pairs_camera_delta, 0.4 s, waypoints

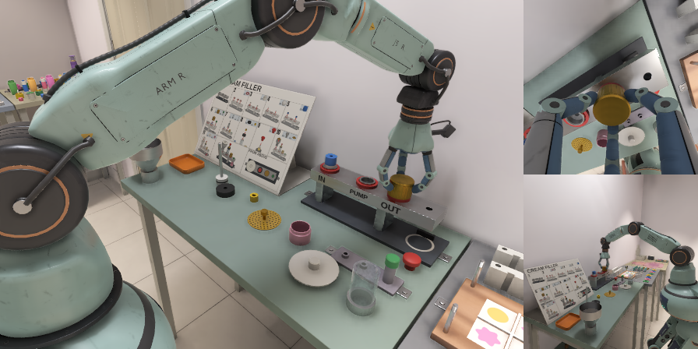R 317 18 755, 1 88 48, -29 47 -84, 45, tips 0 -29 146, 29 14 146, -24 18 146. Base. Camera 519, 0 -88 -48

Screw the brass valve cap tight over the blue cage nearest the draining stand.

position x=+0 y=-7 z=-4 rotation rx=+0.0 ry=+0.4 rz=+0.2 grip=+10 thumb thumb_x=+0 thumb_y=-6 thumb_z=+0 index index_x=+5 index_y=+3 index_z=+0 middle middle_x=-6 middle_y=+3 middle_z=+0 | base forward=+0 left=+0 turn_left=+0.0
